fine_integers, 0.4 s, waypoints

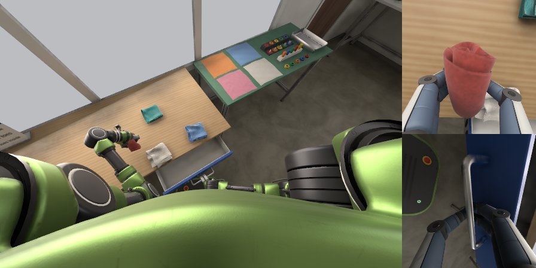R 184 -30 714, 56 27 -79, 70 35 62, 0, tips 0 -3 143, 12 3 145, -12 3 145. L 415 390 887, 12 6 -99, 39 -92 -1, 16, tips 0 17 144, 12 -16 145, -12 -15 145. Base. Head -5 66. Camera 93 -5 1663, 40 -4 -91, -9 -100 0
18396,-2989,71374,14150,22744,7879,0,0,-282,14338,1151,318,14472,-1151,282,14519,41525,38994,88673,-30390,-6201,-2067,1595,0,1750,14388,1151,-1583,14538,-1151,-1528,14521,0,0,0,-874,11504

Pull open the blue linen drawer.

16512,-3921,71642,14163,22784,7853,0,0,1562,13241,1152,-1117,13704,-1152,-1287,13653,41488,39014,88691,-30393,-6191,-2075,136,0,1430,14285,1151,-1246,14442,-1151,-1253,14439,15,3,0,-863,11502
